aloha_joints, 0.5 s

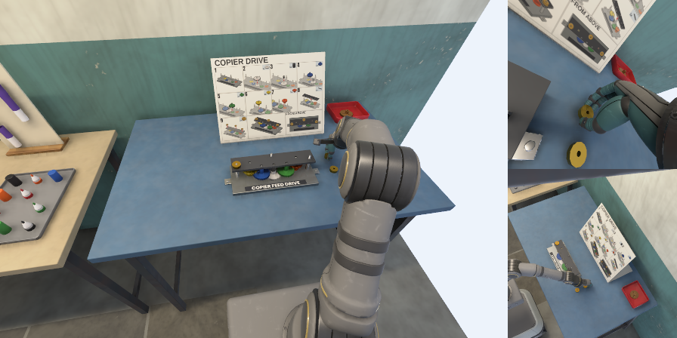R joints 21 28 -5 93 9 23 -9, 557 -214 23, 0 0 -100, 92 -39 0, 20, tips 13 23 104, 21 56 106, 6 55 105. Torso joints 440. Base. Head -9 47. Camera 19 145 573, 68 -11 -73, -16 -99 0
[0.364, 0.482, -0.093, 1.616, 0.164, 0.408, -0.161, 0.25, 0.013, 0.023, 0.104, 0.021, 0.056, 0.106, 0.006, 0.055, 0.105, 0.440, 0.000, 0.000, 0.000, -0.161, 0.814]

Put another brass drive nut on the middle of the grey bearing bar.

[0.624, 0.418, 0.196, 1.474, 0.375, 0.738, -0.781, 0.06, 0.014, 0.036, 0.101, 0.019, 0.048, 0.103, 0.005, 0.050, 0.102, 0.440, 0.000, 0.000, 0.000, -0.161, 0.814]
